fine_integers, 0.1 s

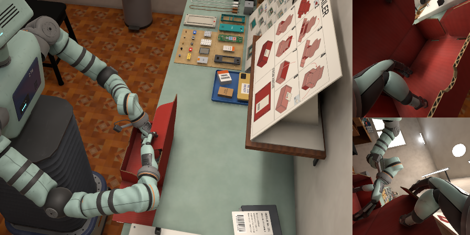R 567 -108 976, 20 78 -59, -34 62 70, 57, tips 6 6 104, 19 74 105, 3 76 105. L 527 -3 815, 2 -4 -100, -94 34 -3, 66, tips 13 0 105, 17 -78 106, 3 -79 105. Base. Camera 747 -770 1935, -11 63 -76, 99 16 -1
56746,-10796,97577,-3145,25204,11916,5684,632,561,10363,1947,7412,10513,332,7599,10492,52741,-271,81506,17920,-25686,661,6633,1264,33,10452,1739,-7838,10556,349,-7882,10486,0,0,0

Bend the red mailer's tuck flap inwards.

56953,-10737,96215,-2249,25553,12166,5825,727,156,10320,2020,7045,10517,342,7502,10499,52702,-250,80966,17994,-25720,819,6887,1543,213,10522,1734,-7848,10551,348,-7888,10480,-5,-5,-1
